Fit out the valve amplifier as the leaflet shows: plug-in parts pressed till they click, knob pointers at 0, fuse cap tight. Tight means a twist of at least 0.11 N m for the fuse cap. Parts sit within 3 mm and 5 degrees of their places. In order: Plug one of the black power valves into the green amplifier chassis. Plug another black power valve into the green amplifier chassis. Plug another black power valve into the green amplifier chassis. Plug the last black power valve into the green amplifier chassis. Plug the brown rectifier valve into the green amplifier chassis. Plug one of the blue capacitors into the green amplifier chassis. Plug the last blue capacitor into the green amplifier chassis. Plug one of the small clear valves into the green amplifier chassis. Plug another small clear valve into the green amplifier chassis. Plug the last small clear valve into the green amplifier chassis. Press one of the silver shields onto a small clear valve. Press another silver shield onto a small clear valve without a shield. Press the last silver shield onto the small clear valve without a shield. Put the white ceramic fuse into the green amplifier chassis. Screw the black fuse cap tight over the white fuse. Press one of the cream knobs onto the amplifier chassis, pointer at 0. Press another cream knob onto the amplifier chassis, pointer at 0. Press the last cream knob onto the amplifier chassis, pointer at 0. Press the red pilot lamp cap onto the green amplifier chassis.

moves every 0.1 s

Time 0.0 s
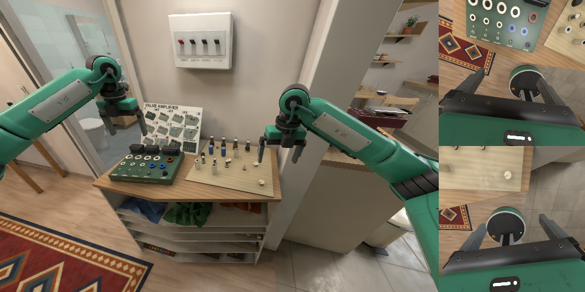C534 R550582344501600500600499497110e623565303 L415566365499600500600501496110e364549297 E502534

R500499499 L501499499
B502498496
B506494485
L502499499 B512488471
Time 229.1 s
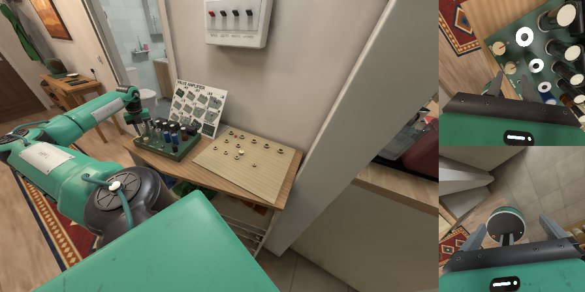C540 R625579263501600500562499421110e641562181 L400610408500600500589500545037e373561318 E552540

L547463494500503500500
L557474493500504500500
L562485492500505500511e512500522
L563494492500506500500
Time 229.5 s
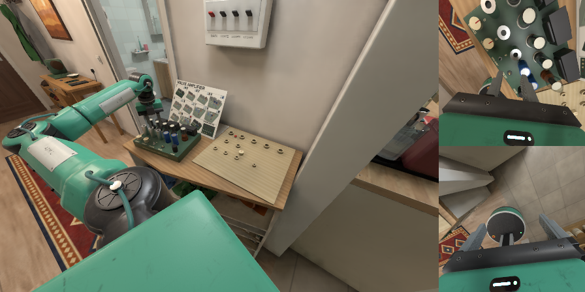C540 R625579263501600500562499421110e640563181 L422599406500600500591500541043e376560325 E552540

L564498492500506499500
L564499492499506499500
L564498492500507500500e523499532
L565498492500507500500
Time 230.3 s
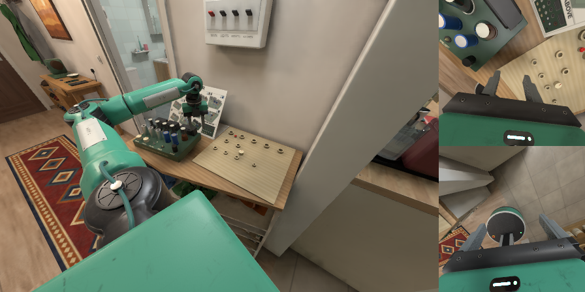C540 R625579263501600500562499421110e640562181 L475598399500600500597500522048e397556350 E552540

L564506492500507499500
L563510492500506499500
L562513492500505499500
L561517492500505499500
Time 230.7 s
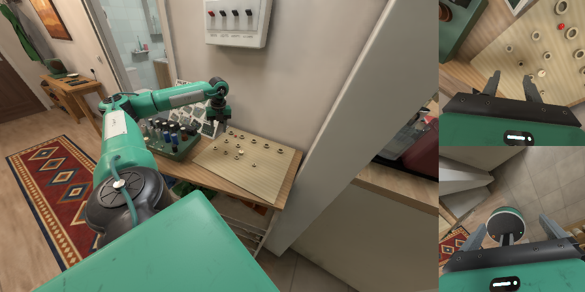C540 R625579263501600500562499421110e640562181 L501603396500600500599500514048e414556363 E552540

Re500501501 L558522493501505500500e549499523
L555528493501504500500
L546532494
L532535495500501499500
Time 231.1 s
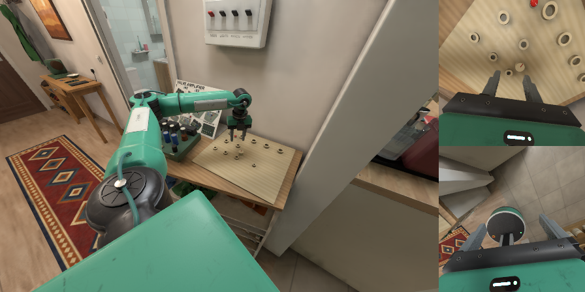C540 R625579263501600500562499421110e640563181 L522613394500600500600500508048e433557371 E552540

L518531497
L506522499
L501512499
L499504499
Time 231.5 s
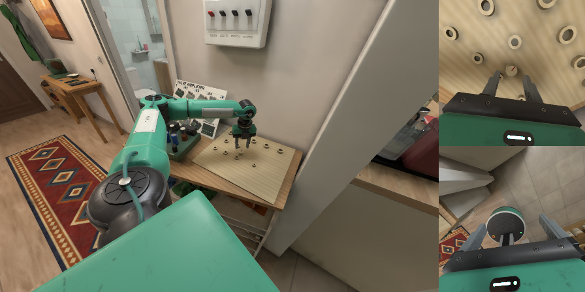C540 R625579263501600500562499421110e640563181 L529625393500600500600500508048e438559372 E552540

hold
hold
L499504499
L499510499
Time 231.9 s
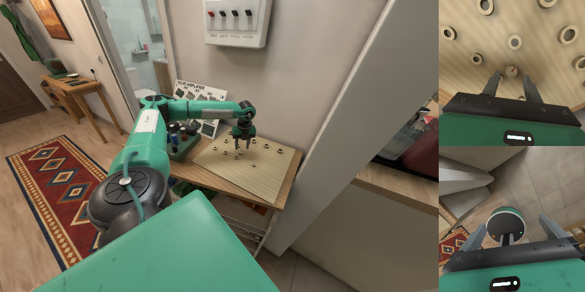C540 R625579263501600500562499421110e640563181 L529627393500600500600500508048e438560372 E552540

L499516499
L500519499
L500516499
L500511499
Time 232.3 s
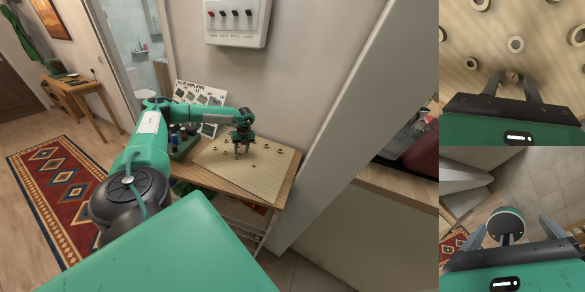C540 R625579263501600500562499421110e640563181 L528634393500600500600500508048e438562372 E552540

L500505499
L500503498
hold
hold
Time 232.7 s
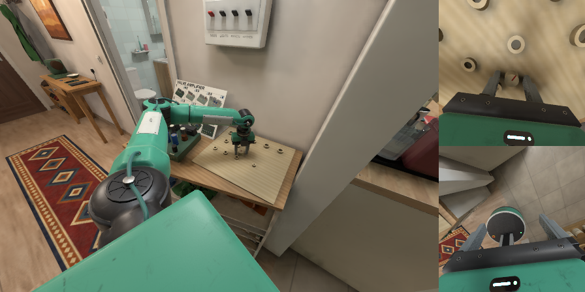C540 R625579263501600500562499421110e640563181 L529636393500600500600500508048e439562373 E552540

L500498499500500500460
L500498499500500500460
L500498499500500500465
L499499499
L499498499
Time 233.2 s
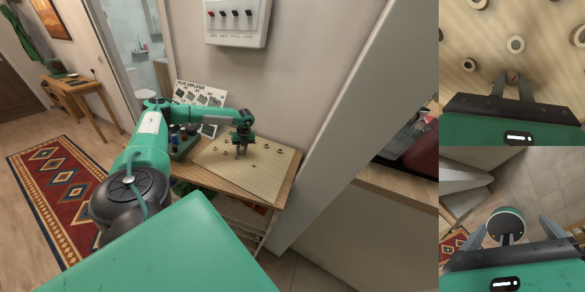C540 R625579263501600500562499421110e640563181 L529635393500600500600500508026e439562373 E552540

L499493499
L500485499
L500475499
L500469498
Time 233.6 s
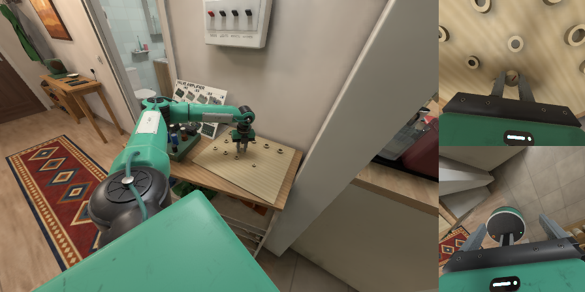C540 R625579263501600500562499421110e640563181 L529630393500600500600500508026e438561372 E552540

L500472498e501489501
L499480498e503492501
L499490499
L500496499
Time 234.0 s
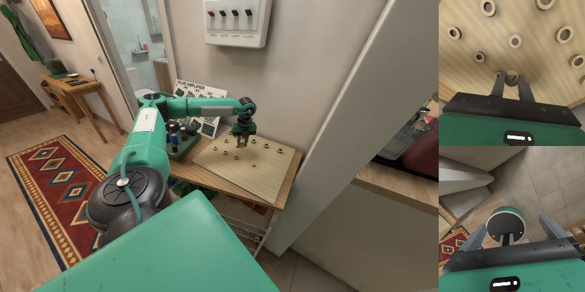C540 R625579263501600500562499421110e640562181 L528622393500600500600500508026e437558372 E552540

hold
hold
L497491499
L492482499
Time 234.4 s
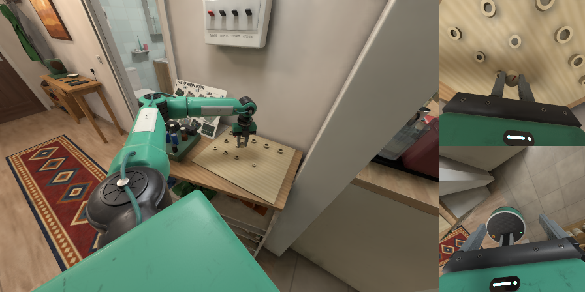C540 R625579263501600500562499421110e640562181 L528621393500600500600500508026e437558372 E552540

L476473500
L460469501
L445470503
L437475503
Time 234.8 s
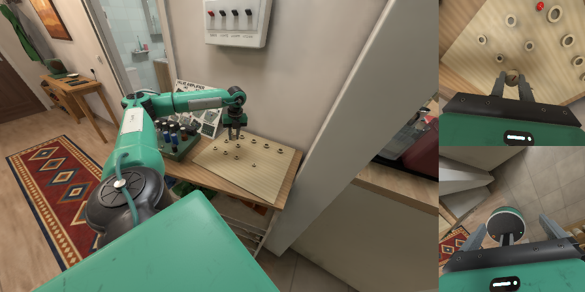C540 R625579263500600500562499421110e640562181 L514609394501600500600499508026e423556367 E552540

L432482504
L432486504
L431490504
L430493503
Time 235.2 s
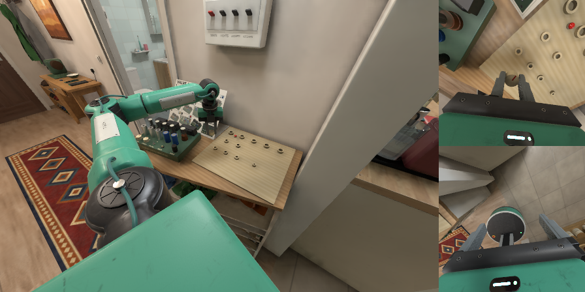C540 R625579263500600500562499421110e640562181 L486603397501600500600499508026e402556355 E552540

L430496503e460503464
Re500501501 L431497504e464506464
L431498504e469505464
L431499503e471505463
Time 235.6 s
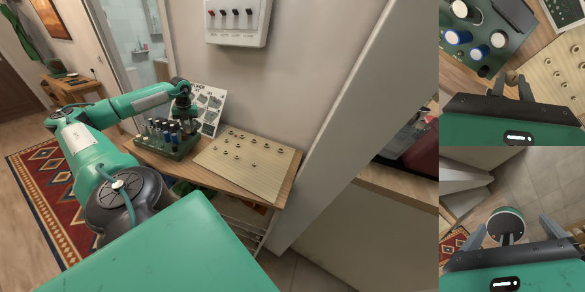C540 R625578263500600500562499421110e640562181 L457602399501600500600499508026e386557339 E552540

L430501503501500501500
L430502504
L431505503
L434507503e486503474
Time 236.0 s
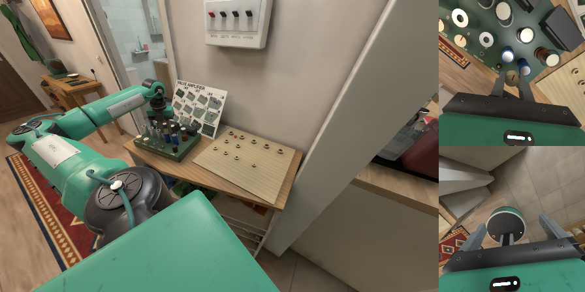C540 R625579263501600500562499421110e640563181 L428604401501600500600499508027e376559324 E552540

L444512503e490505480
L456515502
L476516501
L491514499
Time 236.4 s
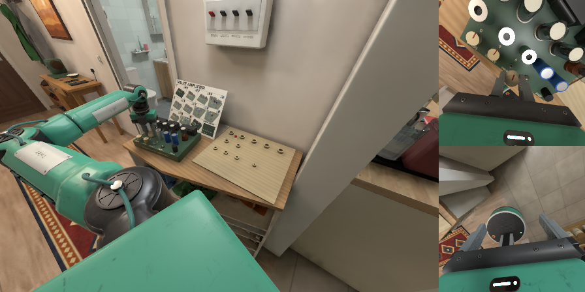C540 R625579263501600500562499421110e641562181 L410610403501600500600499508027e373560317 E552540

L500508499
L500502499
hold
L500499498
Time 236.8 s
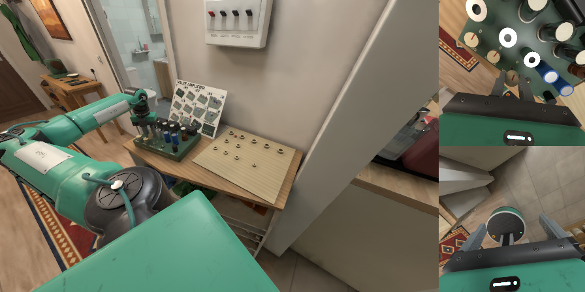C540 R625579263501600500562499421110e640562181 L409613403500600500600500508027e372560316 E552540

L500499498500501500500
L500500499500504500500
L500501499500508500500
L500503499500511500500
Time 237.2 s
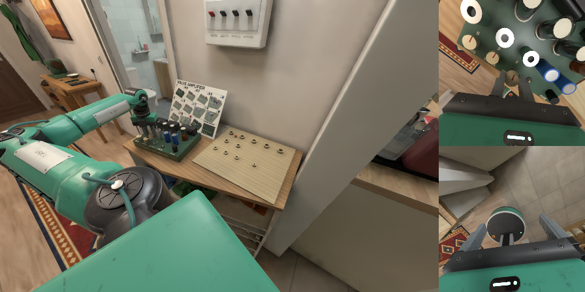C540 R625579263501600500562499421110e640562181 L409613403500600500600500500027e372559317 E552540

L500504498500514500500e501503502
L500504499500515500500e501503502
L500504499501514500500e501503502
L500504499501513500500
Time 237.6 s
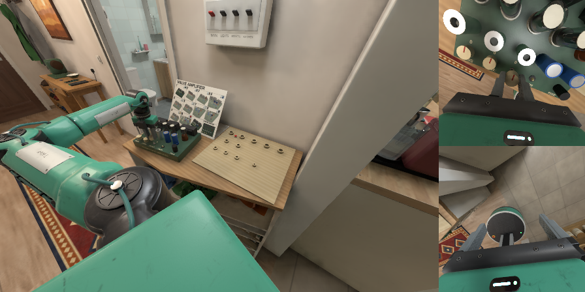C540 R625579263501600500562499421110e640562181 L409616403500600500598500480027e372560317 E552540

L500505498500511500500
L500507498500507500500
L500509499500504500500
L500509499
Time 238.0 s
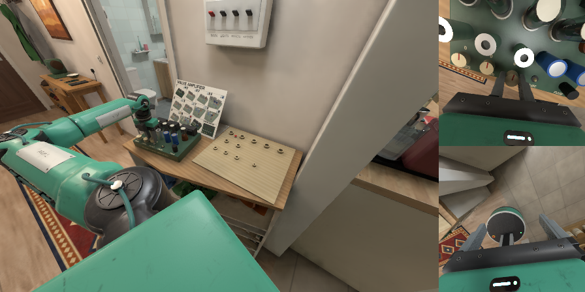C540 R625579263501600500562499421110e640562181 L409619403500600500595500470027e372560317 E552540

L500508499
L500507499
L500507499
L500507498
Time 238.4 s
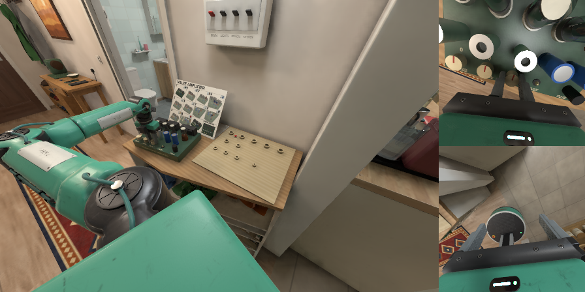C540 R625579263501600500562499421110e640562181 L409623403500600500595500470027e372560317 E552540

L500507498
hold
L500504499
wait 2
L500501499
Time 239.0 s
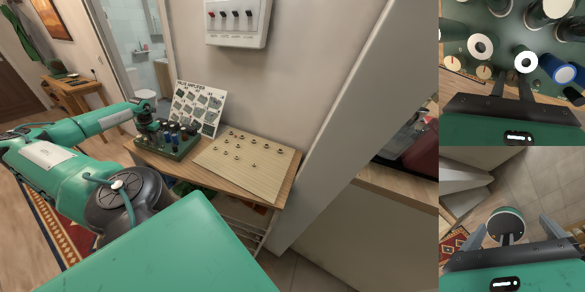C540 R625579263500600500562499421110e640563181 L409624403500600500595500470027e372560318 E552540

L500498499e500503500
L500497499
hold
hold
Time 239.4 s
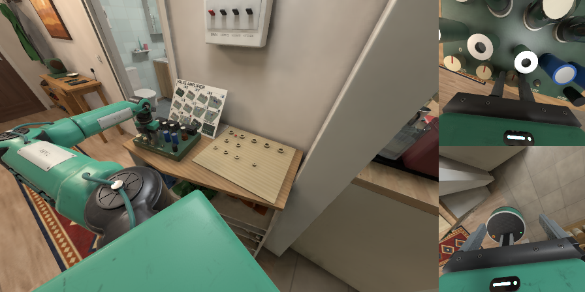C540 R625578263501600500562499421110e640562181 L410623402500600500595500470027e373560317 E552540

hold
L500498499
L500499499
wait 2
L500499499500500500514
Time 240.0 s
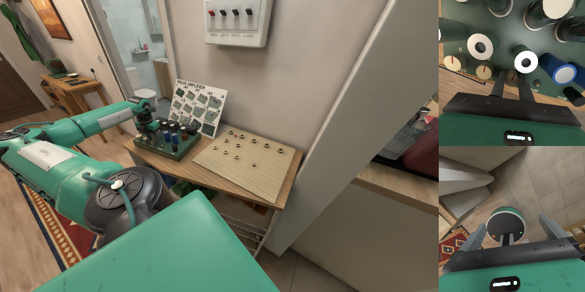C540 R625578263501600500562499421110e640562181 L409623403500600500595500470028e372560317 E552540

L500499499500500500510
hold
hold
L500495498
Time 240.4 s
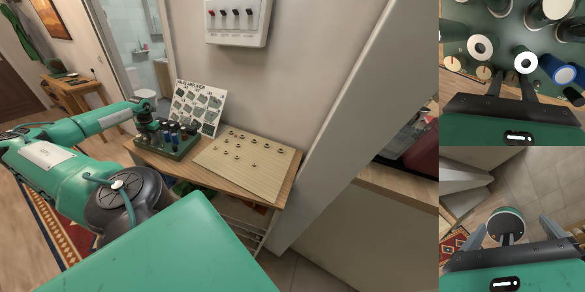C540 R625578263501600500562499421110e640562181 L410623403500600500595500470036e373560317 E552540

L500488498
L501475499
L504460500e501498502
L515451502500498499500e505498511
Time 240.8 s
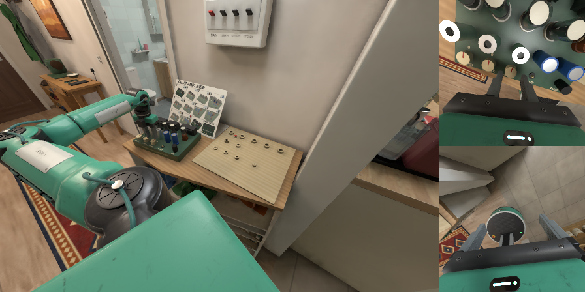C540 R625579263501600500562499421110e640563181 L411611403500600500596500471036e373560317 E552540

L531451506500495499500e511496523
L545461510500491500500e517496533
L555472514500487501500e522496539
L560484515500483500504e525496540
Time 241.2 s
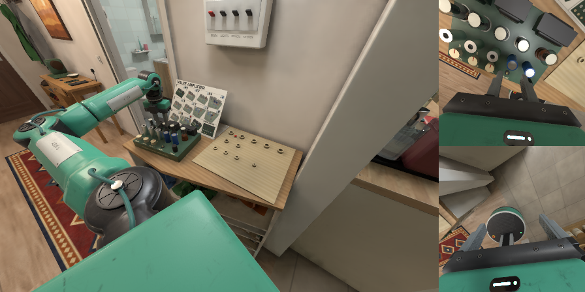C540 R625579263501600500562499421110e640562181 L430597408500600500599500485038e378558328 E552540

L563493515500481500500e529496541
L563498514500479500497e532496541
L564499515500478499500e536496541
L563499515500478499500e539497539
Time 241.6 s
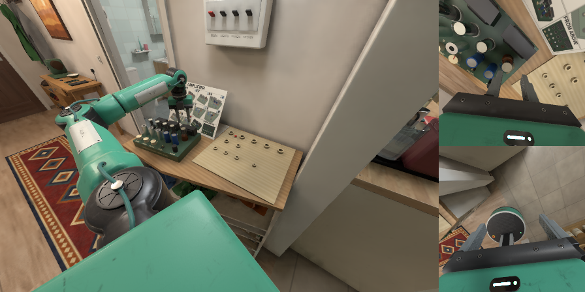C540 R625579263501600500562499421110e640562181 L456597415500600500599500516037e391557345 E552540

L564499515500477499500
L563500515500477500500
L563502514500477500500
L562506514501478500500
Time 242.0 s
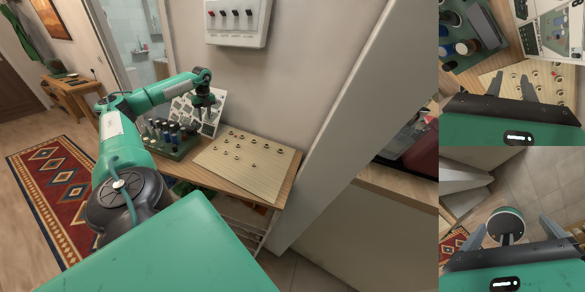C540 R625579263501600500562499421110e640562180 L483597421500600499588501547037e409555360 E552540

L562510514501479499500
L561514515501481499500
Re500501501 L559519515500483500500e555500522
L556525513500485500500
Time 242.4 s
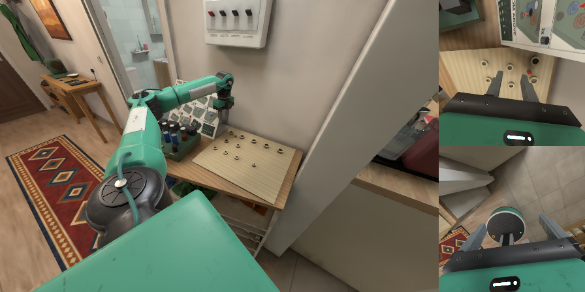C540 R625579263501600500562499421110e640563180 L508605427500600499573501569037e431556370 E552540

L553531512501488499500
L542537510501492499500
L529538507
L515533504501499500500
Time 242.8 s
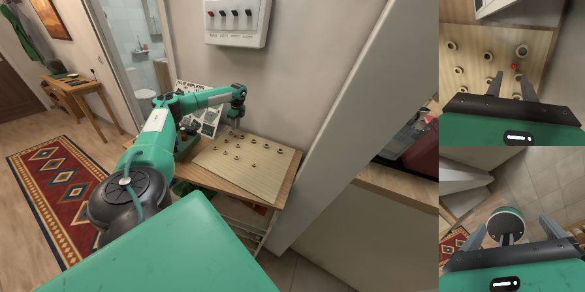C540 R625579263501600500562499421110e640563180 L524620431500600499565501576037e448560374 E552540

L505524501
L500513499
hold
hold
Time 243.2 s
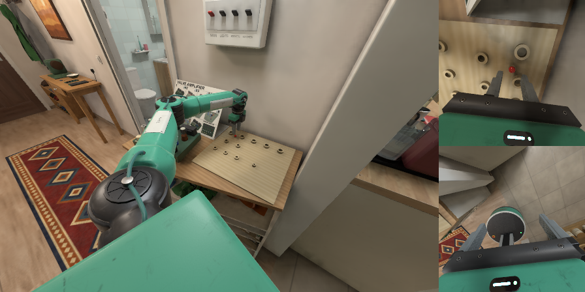C540 R625579263501600500562499421110e640563180 L525626432500600500565500576037e451562375 E552540

hold
L499503500
L499509500
L499516500
L499519499
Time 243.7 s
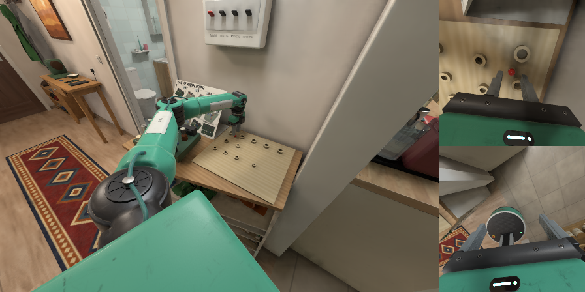C540 R625579263501600500562499421110e640563180 L525630432500600500565500576037e451564375 E552540

L499517499
L499510499
L500505499
L500502498
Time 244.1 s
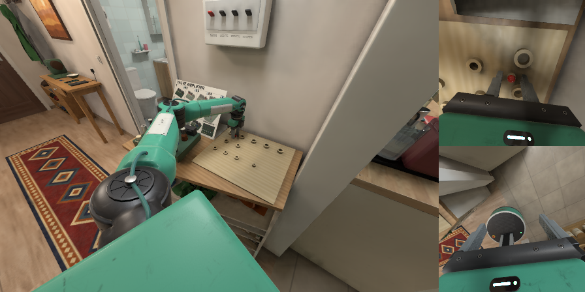C540 R625579263501600500562499421110e640563180 L524635432500600500565500576037e451566374 E552540

hold
hold
L500499499501500500462
hold
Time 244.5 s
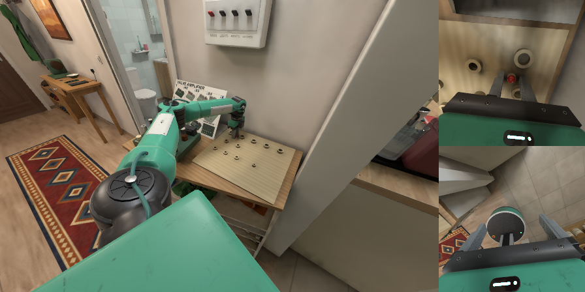C540 R625579263501600500562499421110e640563180 L524636432500600500565500576021e451566374 E552540

L500499498500500500500
hold
L500497499
L499492499
L500485498
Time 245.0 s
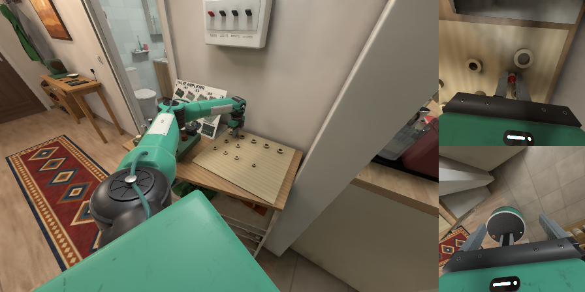C540 R625579263501600500562499421110e640563180 L524635432500600500565500576017e451565374 E552540

L500475498
L500469499
L499472499
L499480498
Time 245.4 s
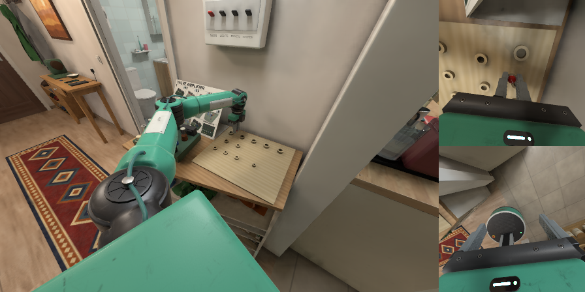C540 R625579263501600500562499421110e640563180 L524625432500600500565500576017e450562375 E552540

L499489499
hold
hold
hold
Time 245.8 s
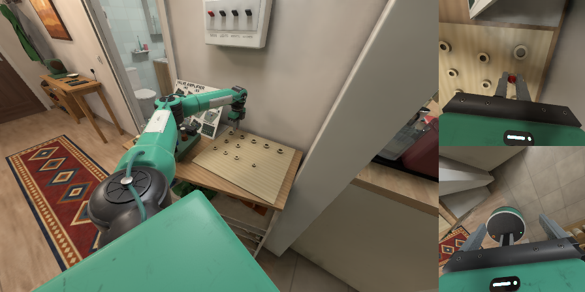C540 R625579263501600500562499421110e640563180 L524622432500600500565500576017e450561375 E552540

L499491497
L496481496
L484468493500501500500
L471460489
